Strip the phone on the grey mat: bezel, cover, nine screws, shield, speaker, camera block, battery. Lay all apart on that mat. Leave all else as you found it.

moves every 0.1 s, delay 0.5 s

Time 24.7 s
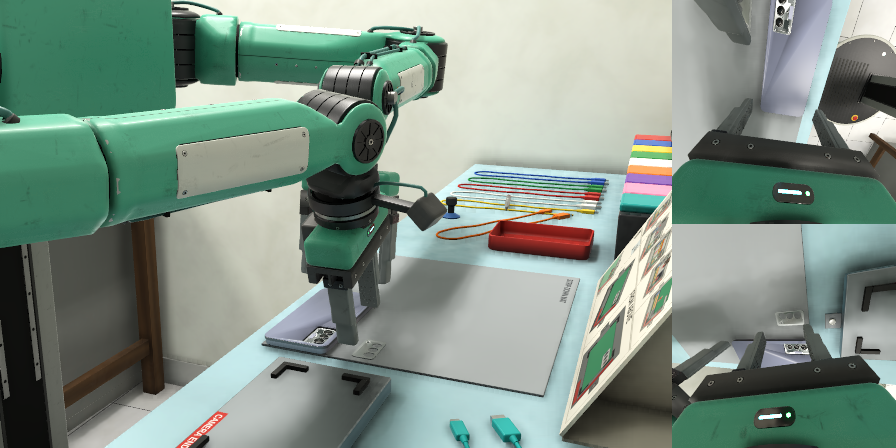C515 R505576435512595528462530412056e430523358 L504574467495599487408500538090e531514563

R498499502502499499500 L495499491504500498500
L495500491503500498500
L495499491503500499500
L495499491503500499500
L495499491503500498500
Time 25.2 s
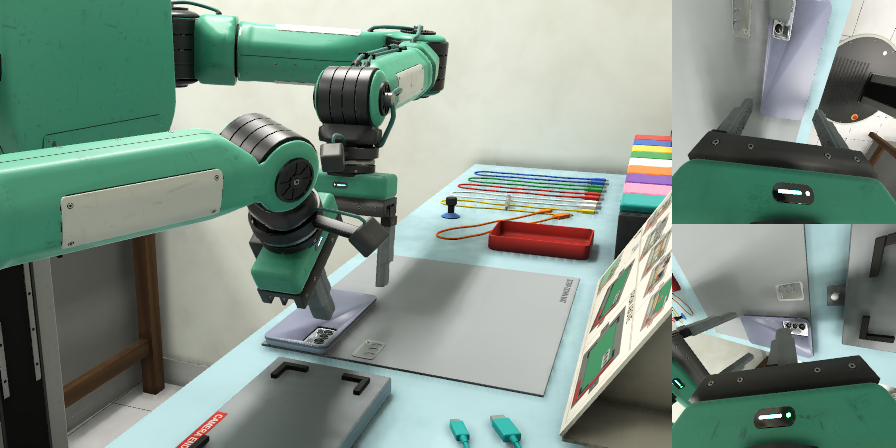C515 R496574438522583551467556424000e412529352 L503574465496599490408500538090e531513559

L495500491504500498500
L496499493
hold
hold
hold
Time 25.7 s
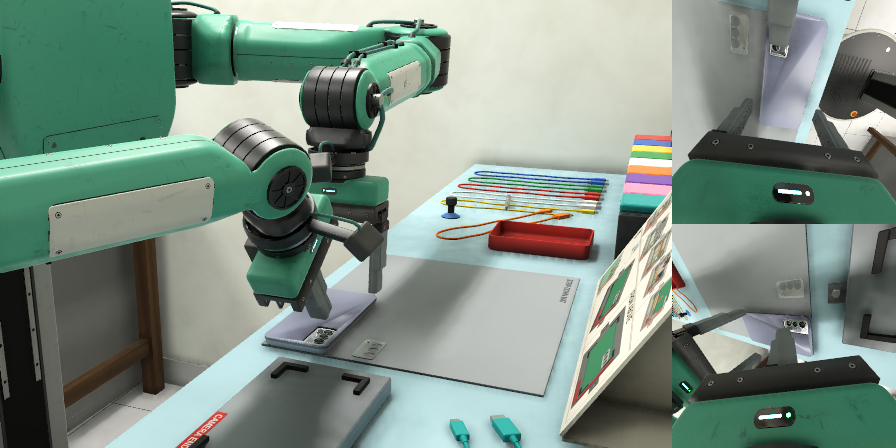C515 R496574438522582553468557425000e411530351 L501574459498600496408500538090e531511549

hold
hold
hold
L500499502
hold
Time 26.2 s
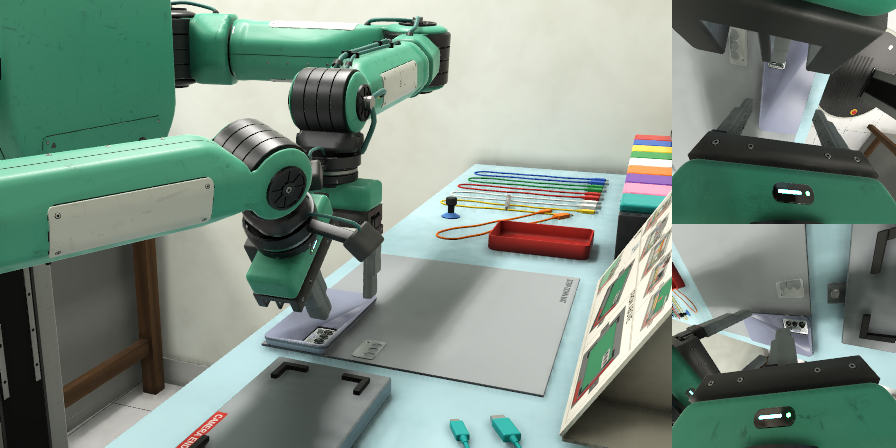C515 R496574438522582553468557425000e411530351 L500574456500600500408500538090e530511543

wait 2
R500506502 L500508501
R500512502 L500517502
R500513502e502502501 L500519502
R500509502e502501501 L500514502500500500479
R499507502 L500507502
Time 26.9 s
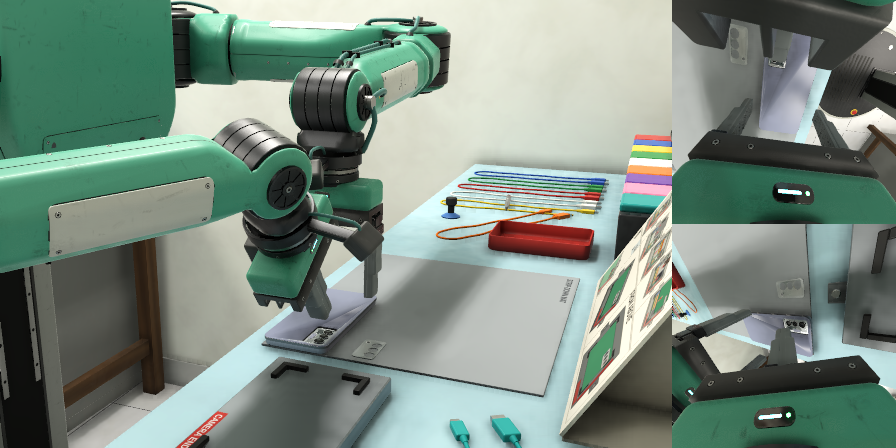C515 R496574438522582553468557425000e411530351 L500574456500600500408500538090e530511544

R499506501
hold
hold
hold
hold
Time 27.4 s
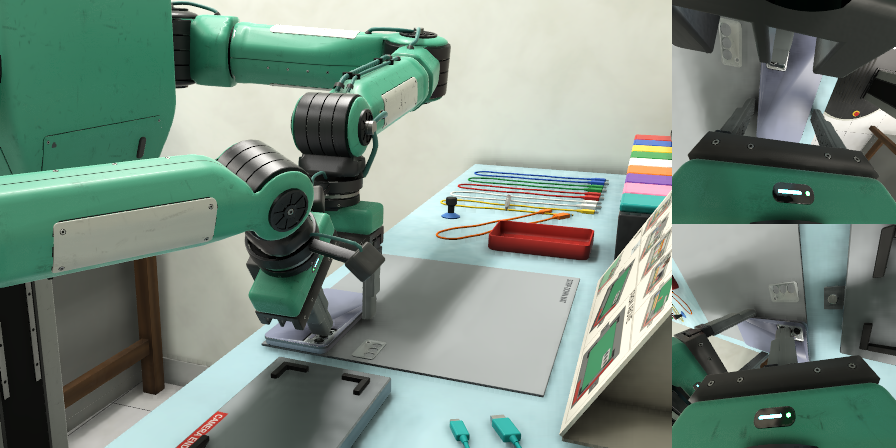C515 R496579438522582553468557425000e411531352 L500581457500600500408500538075e530514544

hold
L500499501
L500497501
L500496501
L500494501
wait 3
R498495500
R497484498499500501520
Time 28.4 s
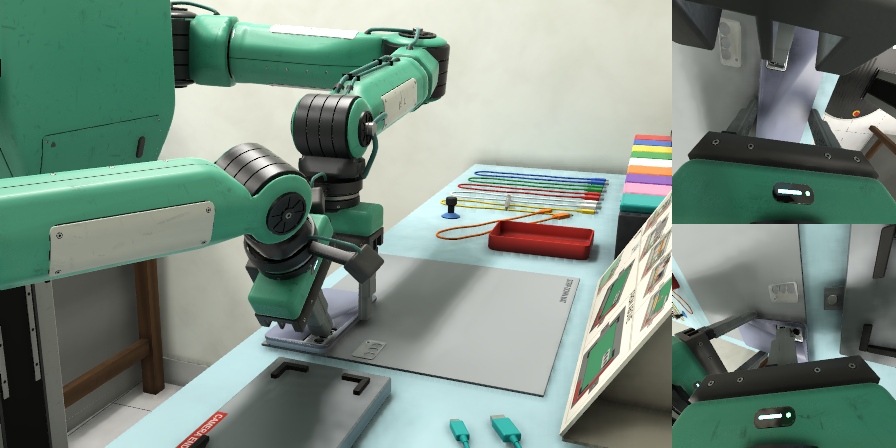C515 R496579438523581553469558425000e411531352 L500581457500600500408499538075e530515544

R496476495
R494474490500500500500 L498498501
R489476477 L499494501
R485478465 L500491501
R482479459 L500489501
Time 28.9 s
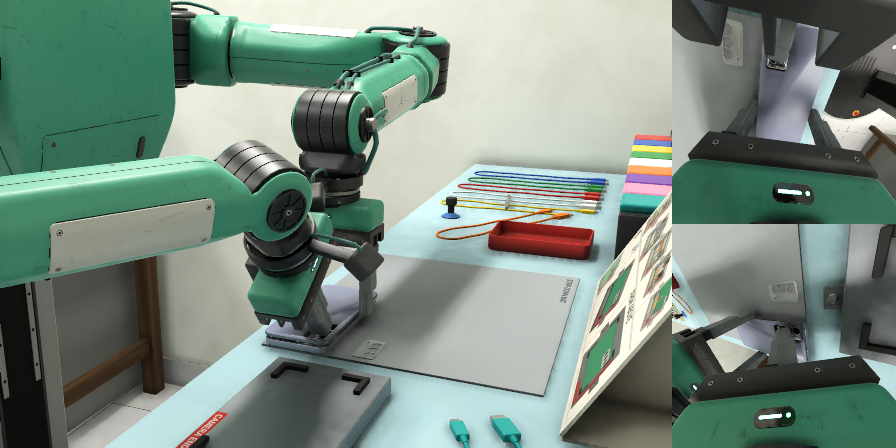C515 R496579438523582553468558425000e411531352 L500580457500600500408500538075e530514544

R481480458 L503490500
R481480458 L515491497
R482481461e468486496 L528494494
R489487475e481489498 L540497491e501495499
L549499489
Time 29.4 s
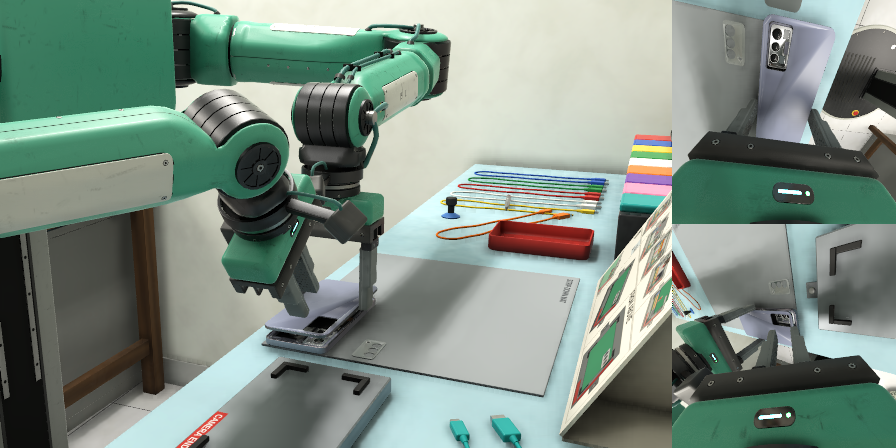C515 R491566426523582553468558425020e402525348 L500577457500600500408500538075e530513544

L553499488
L553500488
R499499501 L552500487
L551501487500501499500
L547503489e496501480
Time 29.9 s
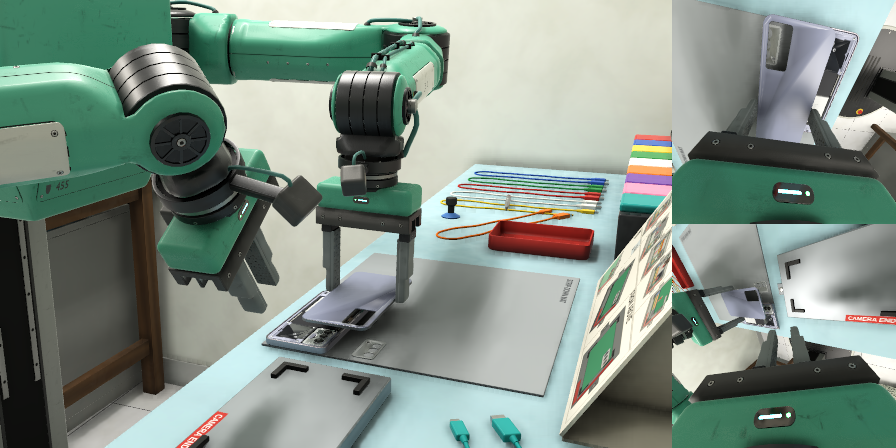C515 R483558408523582553468558425020e385518345 L513574454499600500408499538075e530511544

Re502501500 L540506491
L524511495
L510515498
L500517501
L500510501
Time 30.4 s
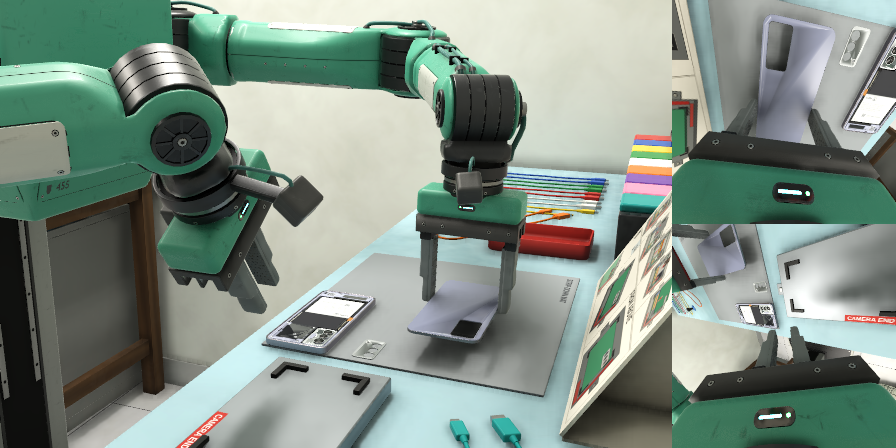C515 R483558408522582553468557425020e385518345 L540575447499600501408498539075e529512539

L499505501
hold
hold
R510489518501500500500 L499500502500500500514
R521478535502500499500
